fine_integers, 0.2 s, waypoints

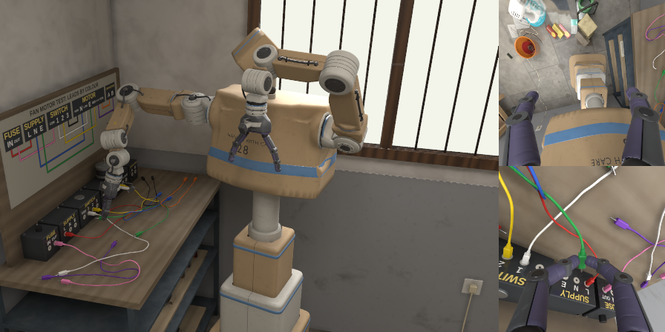R 235 -564 90, 20 -21 -96, 73 69 0, 5, tips 0 -10 145, 0 11 146. L 276 68 452, 0 0 -100, 0 -100 0, 126, tips 0 75 146, 0 -74 147. Base. Camera 1459 610 981, -84 -39 -38, -44 90 3
23496,-56398,8984,11336,26335,-1652,470,0,-1033,14487,0,1096,14599,27575,6845,45201,-31393,-17,44,12610,0,7456,14601,0,-7403,14656,0,0,0

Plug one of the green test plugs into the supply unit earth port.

26570,-61575,6484,17628,22953,-2690,0,0,2050,12493,0,-3395,11010,27555,6888,45186,-31409,-17,29,12610,0,7456,14601,0,-7403,14656,2,3,4
